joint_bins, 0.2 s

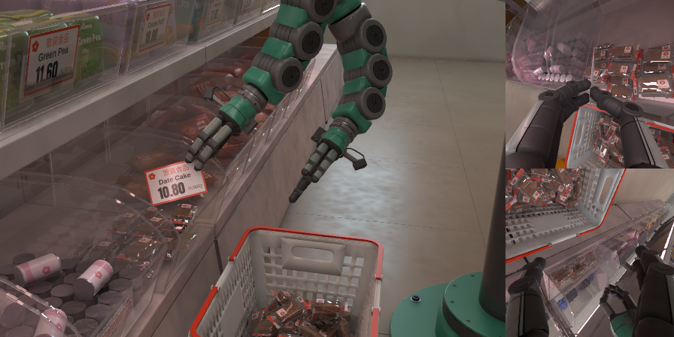R joints -18 35 11 28 -49 -27 -64, 484 38 134, 50 67 -55, -24 72 65, 126, tips 0 -75 145, 12 74 146, -12 74 147. L joints -40 30 10 21 63 -16 36, 686 124 207, 59 47 -65, 5 -83 -55, 0, tips 0 7 145, 12 -6 146, -12 -5 146. Camera 469 1210 593, 9 -94 -34, -99 -11 1

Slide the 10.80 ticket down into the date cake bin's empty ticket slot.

128 128 128 128 128 128 128 255 128 128 128 128 128 128 128 128 128 118 128 133 130 130 124 181 0 128 128 128 128 128 128 128 128 128
